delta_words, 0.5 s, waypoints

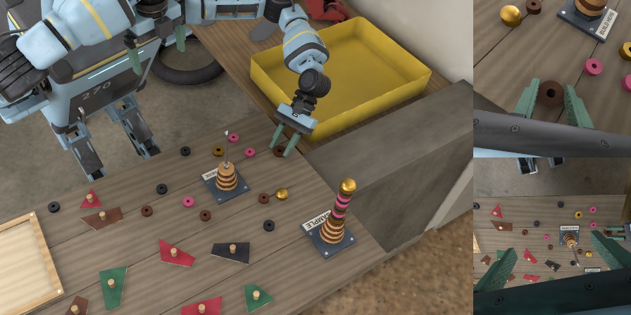R -165 659 819, 0 100 0, 74 0 67, 110. L 138 1014 851, -44 72 -54, -78 -1 62, 37. Base. Camera 1033, 1 78 63, 100 -1 0

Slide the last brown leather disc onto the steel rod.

R right 0 L left 82 up 179 near 52 tipaway 0 close 9 B500500500
